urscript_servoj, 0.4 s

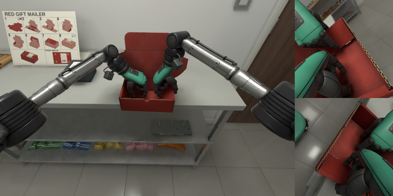R joints 78 19 -65 65 73 -92 -44, 565 -93 932, -3 -44 -90, 9 89 -44, 28, tips 15 21 124, 15 85 125, 6 43 75, -10 41 66, -21 39 59. L joints 74 18 -64 54 95 -74 -65, 588 40 898, 1 0 -100, 2 100 0, 17, tips 15 -25 124, 15 -69 125, 6 -43 75, -10 -40 66, -21 -39 60. Torso joints 265. Base. Head 0 38. Camera 127 0 1323, 72 0 -69, 0 -100 0
servoj([1.3625, 0.3308, -1.1290, 1.1344, 1.2822, -1.5977, -0.7642]) # right
rq_move(181) # right
set_thumb([0.015, 0.021, 0.124]) # right
set_index([0.015, 0.085, 0.125]) # right
set_middle([0.006, 0.043, 0.075]) # right
set_ring([-0.010, 0.041, 0.066]) # right
set_little([-0.021, 0.039, 0.059]) # right
servoj([1.2953, 0.3225, -1.1170, 0.9462, 1.6648, -1.2993, -1.1279]) # left
rq_move(211) # left
set_thumb([0.015, -0.025, 0.124]) # left
set_index([0.015, -0.069, 0.125]) # left
set_middle([0.006, -0.043, 0.075]) # left
set_ring([-0.010, -0.040, 0.066]) # left
set_little([-0.021, -0.039, 0.060]) # left
set_torso([0.265])
set_base([0.000, 0.000, 0.0000])
set_head([-0.0001, 0.6646])

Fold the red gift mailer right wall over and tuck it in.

servoj([1.3714, 0.3109, -1.1464, 1.1002, 1.2657, -1.6059, -0.7725]) # right
rq_move(255) # right
set_thumb([0.018, 0.060, 0.111]) # right
set_index([0.018, 0.046, 0.117]) # right
set_middle([0.006, 0.043, 0.069]) # right
set_ring([-0.010, 0.041, 0.061]) # right
set_little([-0.020, 0.039, 0.056]) # right
servoj([1.2855, 0.3055, -1.1283, 0.9019, 1.6574, -1.2988, -1.1554]) # left
rq_move(186) # left
set_thumb([0.012, -0.018, 0.125]) # left
set_index([0.015, -0.074, 0.126]) # left
set_torso([0.264])
set_base([0.000, 0.000, 0.0003])
